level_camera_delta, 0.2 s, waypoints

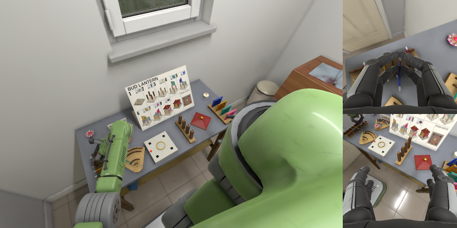R 253 600 364, -64 70 33, 46 1 89, 126, tips 18 -74 147, 18 74 147, -18 74 147, -18 -74 147. L -374 751 304, -64 75 -16, -16 7 98, 0, tips 18 6 146, 18 -7 146, -18 -7 147, -18 9 146. Base. Camera 811, 0 79 61, 100 0 0

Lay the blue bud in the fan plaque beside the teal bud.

R500500500500500500500 L556499508493536501500t500497498i500504498m500506497r500495498 B500500500
